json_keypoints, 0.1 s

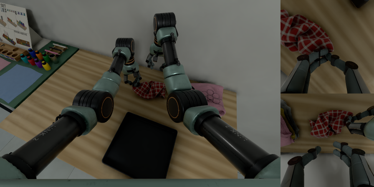R 651 -88 970, 8 1 -100, 29 96 3, 31, tips 0 -25 145, 12 23 147, -12 23 147. L 618 37 865, -12 -12 -99, -38 92 -7, 0, tips 0 5 142, 12 -6 144, -12 -6 145. Base. Head 0 54. Camera 128 0 1457, 58 0 -81, 0 -100 0
{"right": {"points": [640.8, -88.9, 1089.1, 643.3, -112.2, 968.7, 657.8, -63.8, 970.3], "thumb": [0.0, -24.7, 145.4], "index": [11.5, 23.1, 146.7], "middle": [-11.5, 22.9, 146.8]}, "left": {"points": [632.3, 51.2, 983.4, 614.6, 45.9, 864.4, 622.2, 27.4, 865.8], "thumb": [0.0, 4.6, 142.5], "index": [11.5, -5.8, 144.2], "middle": [-11.5, -6.0, 144.6]}, "base": [0.0, 0.0, 0.000], "head": [-0.001, 0.948]}

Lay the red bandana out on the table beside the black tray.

{"right": {"points": [640.7, -88.9, 1089.2, 643.3, -112.3, 968.8, 657.8, -63.4, 970.4], "thumb": [0.0, -24.9, 145.1], "index": [11.5, 23.6, 146.9], "middle": [-11.5, 23.4, 146.1]}, "left": {"points": [629.6, 57.3, 992.0, 614.1, 49.1, 872.9, 622.6, 31.1, 874.7], "thumb": [0.0, -14.1, 131.4], "index": [11.5, 9.5, 136.4], "middle": [-11.5, 10.2, 136.5]}, "base": [-0.2, 0.1, 0.000], "head": [-0.001, 0.947]}
